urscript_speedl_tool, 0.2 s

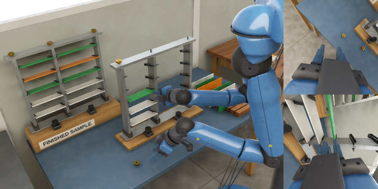R 21 808 1303, -53 37 76, -23 -93 30, 20. L -8 869 919, -54 81 22, 31 -6 95, 42. Base. Camera 1074, -4 52 85, 100 7 0

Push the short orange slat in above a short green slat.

speedl(in_tool([-0.255, -0.051, 0.002, 0.71, -0.03, -0.05]), a=5) # right
rq_move(200) # right
speedl(in_tool([0.000, 0.000, 0.000, 0.00, 0.00, 0.00]), a=5) # left
rq_move(142) # left
set_base([0.000, 0.000, 0.00])
